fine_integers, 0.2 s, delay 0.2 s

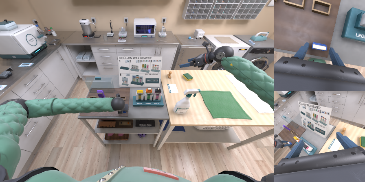R 783 -334 1262, 54 59 -60, 71 -71 -6, 110. L 585 125 947, 37 0 -93, 1 -100 0, 69. Base. Camera 142 -1 1672, 67 1 -74, 2 -100 0
78272,-33437,126234,-23319,-9229,-11218,11000,58545,12478,94694,-30818,-121,-5920,6936,0,0,0

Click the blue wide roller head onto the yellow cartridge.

78317,-33460,126199,-23312,-9222,-11214,11000,58935,12498,92844,-30824,-55,-5940,6936,3,-2,-4
